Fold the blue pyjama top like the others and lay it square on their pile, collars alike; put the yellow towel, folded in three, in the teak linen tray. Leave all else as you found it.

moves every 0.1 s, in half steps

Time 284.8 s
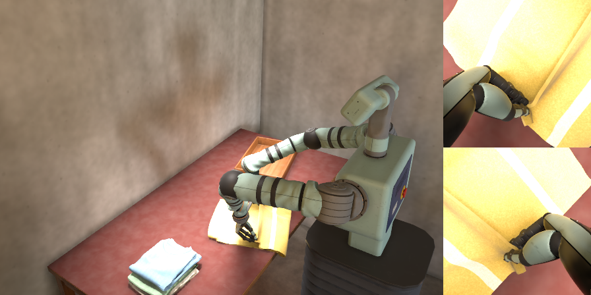C530 R546786606567571478430570514000t513532606i519541605m504542606e601708614 L532787550568570478563429469000t511469605i517459605m505460605e512685501

hold
hold
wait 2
R504498499
hold
hold
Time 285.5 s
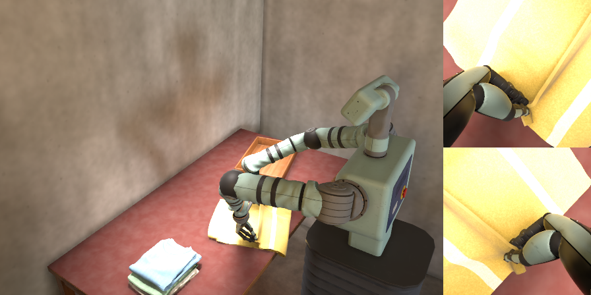C530 R547786606567571478430570514000t513532606i519541605m504542606e601708614 L533787550568570478563429469000t511469605i517459605m505460605e512685501

hold
Rt502520492i497488495m500494497 Lt504483494i500510496m499504498
Rt501508496i499500499m500503499 Lt503494497i501499499m499495499
Rt500494499i499512501m500511500 Lt502506499i500487501m499483501
Rt500489499i498514500m500515500 Lt501511499i499483501m500481501
Rt500486499i499518500m500516500 Lt501513500i499482500m500485500
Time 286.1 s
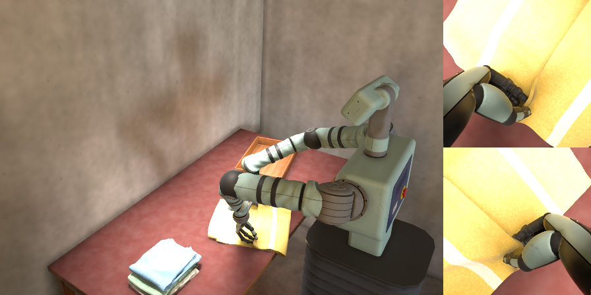C530 R546786606567571478430570514014t513526605i519551606m503553605e601708614 L533787550568570478563429469016t513475604i518448606m503444606e512685501

Rt500490500i498514498m500513499 Lt500508500i499489499m500494499
Rt500496500i499507500m500505500 Li499495499
Ri499501500m501500500
Rt500501500i500498500m500498500
Ri500497500m500498500 Li500501500
R500496498 L500498500
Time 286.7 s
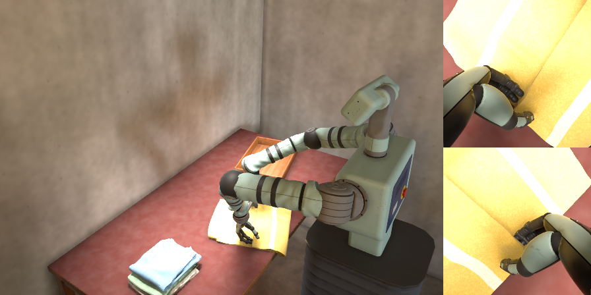C530 R546786606567571478430570514027t513520604i517559605m504559605e601708614 L533787550568570478563429469027t513480604i517441605m503441605e512685501

R496494501 L496496501
R492494501 L492496501
R490494501500500502500 L488494502500498502500
R488492502501500504500 L486492502
R488490502501500504500 L486490502502500504500
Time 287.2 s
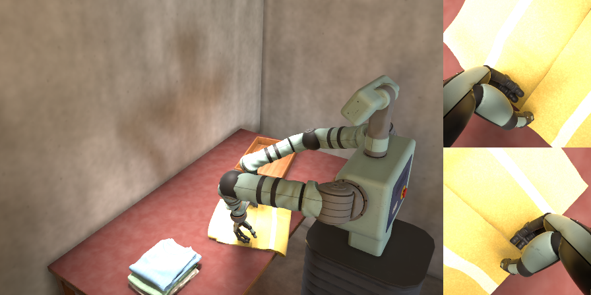C530 R544786606566572478429569514026t513520604i517558605m504559605e599708612 L530786551568571479564430469026t513480604i517442605m503441605e512685500

R486488502501500506500 L484488502502500504500
R482484504503500506500 L482486502502498504500
R480482505503500508500 L480484505503498506500
R478480503503500510500 L478480505503498510500
R476474505504500516500 L476472505506496513500
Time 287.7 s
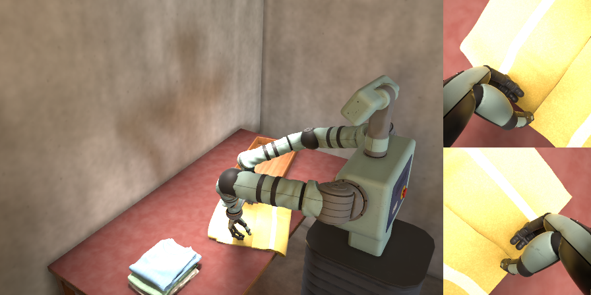C530 R538782608561577480425564515026t513520604i517558605m504559605e598706611 L524783552564575482568434468026t513480604i517442605m503441605e511681500

R476466505507500521500 L476466505506496517500e505454507
R476458505507500525500 L476460505507496523500e510444515
R474454505508500527500e515470526 L474454505508496529500e509444511
R473454508510500527500 L472454506508496529500e506454501
R471456506507500525500 L471456508507496525500e504468498
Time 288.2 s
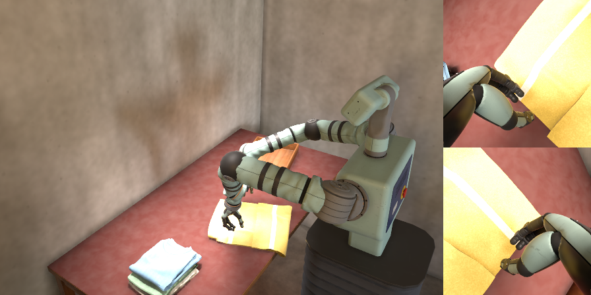C530 R529772610541590486412543519026t513520604i517558605m504559605e602699618 L515773554546588490582454467026t513480604i517442605m503441605e513667501

R467460506507500523500 L469460508507496523500e499480490
R465462509507500521500 L465460509507496523500e499482492
R467466506505498520500 L467466508507498521500
R467464506504500518500 L467466510505498522500
R467464508506500517500 L467466512505498520500
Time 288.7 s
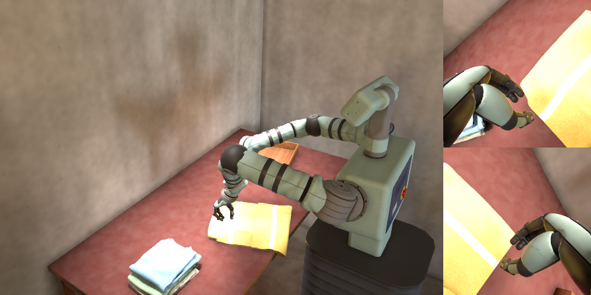C530 R519762612523597491405524520026t513520604i517558605m504559605e602695620 L505763557526597497591474468026t513480604i517442605m503441605e514660500

R469470508506500515500 L471468512504498518500
R471472506504500516500 L473470510504498518500
R472474506504500514500 L473474508504498516500e498502498
R474476505504500512500 L475478507504498514500e493506489
R476478503503500510500 L477480507504498512500
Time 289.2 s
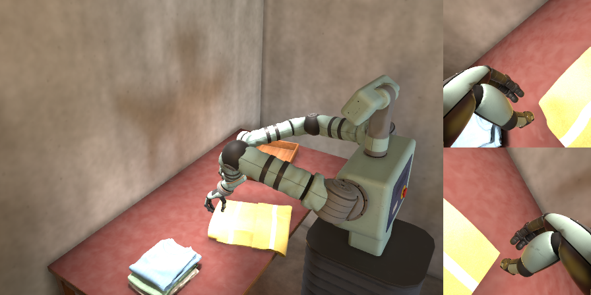C530 R510756615510599495403511521026t513520604i517558605m504559605e600693618 L496756561511599500594490469026t513480604i517442605m503441605e514658499

R484484502501500508500 L484486504501500508500
L494490503501500504500
R502496500
hold
hold
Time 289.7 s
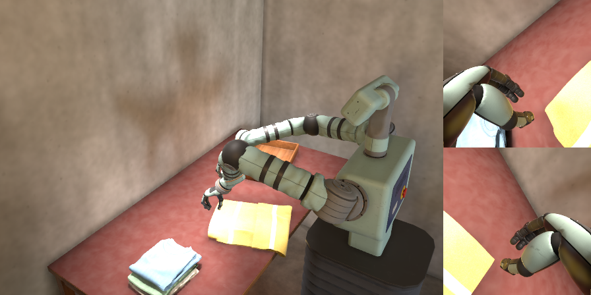C530 R507754616507600495403507521026t513520604i517558605m504559605e600693618 L494754562507600501595493469026t513480604i517442605m503441605e514657500

R502502498 L502502498
R502516498e498536498 L502516498e492524499
R502532498e500566502 L502532498e487544496
R502548498e501578504 L500546498500500498500e486554498
R500552500e498576502 L500552500e486556502
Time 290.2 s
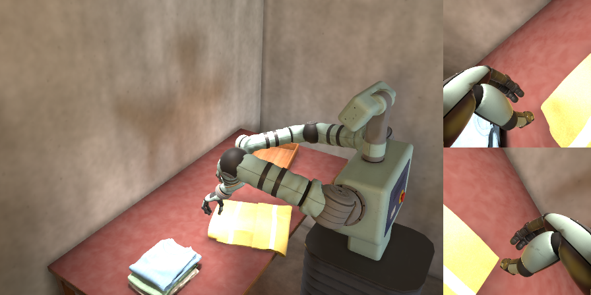C530 R507762615507600495403508521026t513520604i517558605m504559605e600705618 L494762561508600501595493469026t513480604i517442605m503441605e512665499

R502544500e499566504 L502544500e486550502
R504536498500500500500e499558506 L502534498e488544500
R504532498e497556506 L502532498e488542500
R502532498e497556506 L504534498e486544502
R502530498e497558506 L502532498e486544500
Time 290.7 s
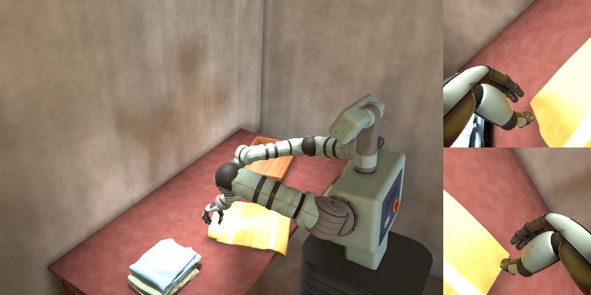C530 R507774615507600495403508521026t513520604i517558605m504559605e600722621 L494774561508600501595493469026t513480604i517442605m503441605e508677499

R502522500e497554510 L502522500e485536496
R502506498e499538506 L502506500500500502500e489522495
R502494498e498516500 L502494498
R504492498e497502494
hold
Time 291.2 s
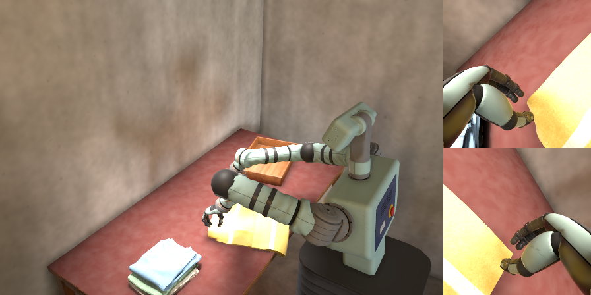C530 R507776615507600495403508521026t513520604i517558605m504559605e601730623 L494776562507600501595493469026t513480604i517442605m503441605e506681498

hold
R494506503502500500500t500498500i500503500m500502500 L496508502t500502500i500497500m500497500
R487512506t500492500i500508500m500508500 L489514507500498498500t500508500i500491500m500492500
R483516506t500487500i500513500m500513500 L485516510t500512500i500487500m500488500
R483518506502502502500 L487518508498498498500m500490500
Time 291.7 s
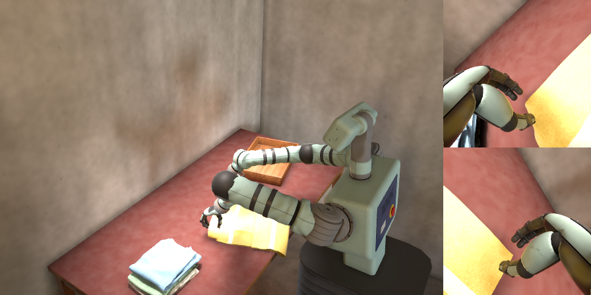C530 R504779617507600496403508521038t513514604i517565605m504565605e598730620 L492779563508600501595492470039t513486604i518435605m503435605e506684499

R485520506 L489520507498496498500
R488520504m500502500 L491520507
R492520501502502500500 L495518505498498500500
R498518500504502499500 L498518500
R502516498 L502518498498498502500
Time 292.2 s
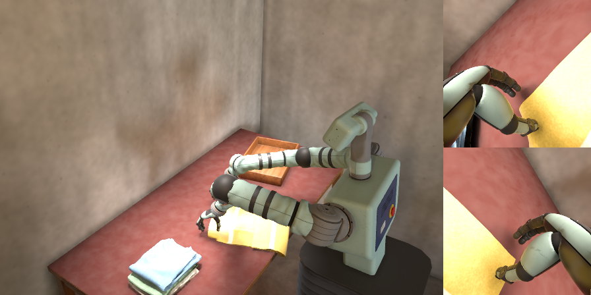C530 R501785618507600497403507523052t513507604i517571605m503572605e595732616 L489785565510600499596490472051t513492604i518429605m503429605e506690502

R502516498502502500500 L502514498498498502500
R502512500502502500500 L502510500498498500500
R504508498 L502508500
L502504498
R502498498
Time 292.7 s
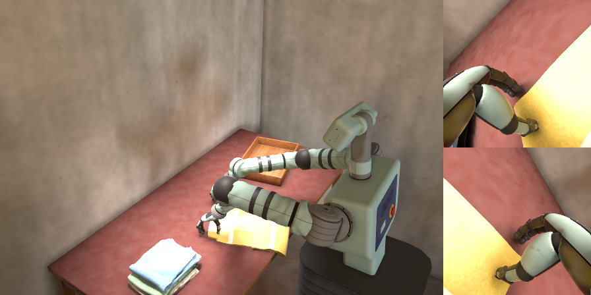C530 R501789618507600498403507524052t513507604i517571605m503572605e594734615 L489789565509600498596491474051t513493604i518429605m503429605e507692504

hold
hold
R504500499502502502500 L502500500500500502500
R504504499 L502504500
R504506498501500504500 L504506498500500502500
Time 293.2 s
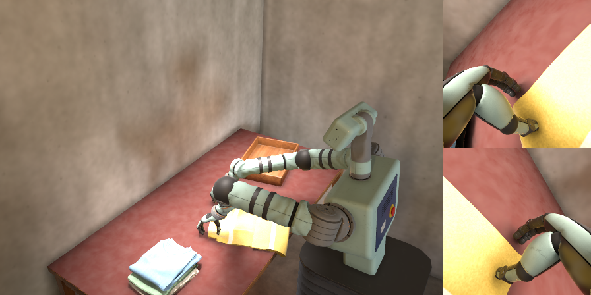C530 R501790618506600499403506524052t513507604i517571605m503572605e595734615 L489790565508600498596492474051t513493604i518429605m503429605e507693504

R504508498 L504506498501500504500
R504506498501500504500 L504506499
R504504498 L504504499502500502500
hold
hold
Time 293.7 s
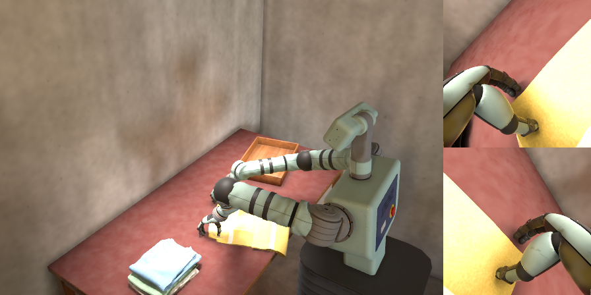C530 R501791618503600500403503524052t512507604i517571605m503572605e596736615 L489791565506600499596494474051t513492604i518429605m503429605e507694505

hold
Rt501500500
R506500497t501506500i500494500m500494500 L504500498t500493500i500506500m500505500
R512500496t501512500i500488500m500489500 L510498497t500488500i500512500m500511500
R516500496t501512500i500488500m500488500 L515498494i500512500m500512500
R516500496t501503500i500499500m500499500 L515498494t500496500i500505500m500507500
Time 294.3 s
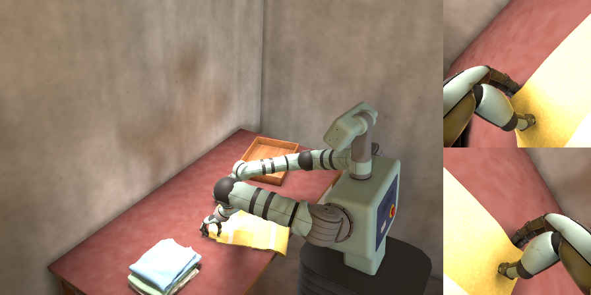C530 R503791617504600500403503524037t512514604i517562605m503563605e597736616 L491791564506600499596494474034t513484604i518438605m503437605e507694505

R512502496t501512498i500494499m500498499 L510498497t500497500i500503500m500505500
Rt502520495i500488497m500495498 Lt500501500i500499500m500500501
R504500498t502524493i500484496m500491498 L502498498t501493499i500506499m500503499
Ri500487497 Lt501484496i500512497m500506498
Rt501513496i500492498m500494499 Lt502478494i500516496m500508497
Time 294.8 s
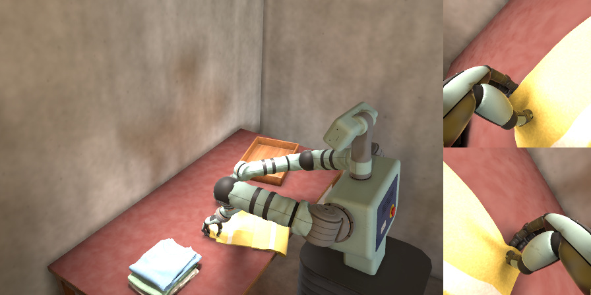C530 R504792617504600499403504524009t513532601i518551603m503557603e599737617 L492791564506600499596494474022t513478603i518445604m503442605e507693505

Rt501505499i500496499m500496500 Lt501483495i500511497m500507498
Rt500501500i500498500m500498500 Lt501494499i500504500m500504500
Rt500499501i500499501m500499501 Lt500501501i500500501
Rt500497502i500500501 Lt499503501i500499501m500500501
Rt500496502i500500501m500500501 Lt499504502i500499501m500500501
Rm500499500
Lt500504502i500499501
R504500499t500496502m500499500
Rt500500501i500497499m500498499 Lt500498500i500503500m500502500
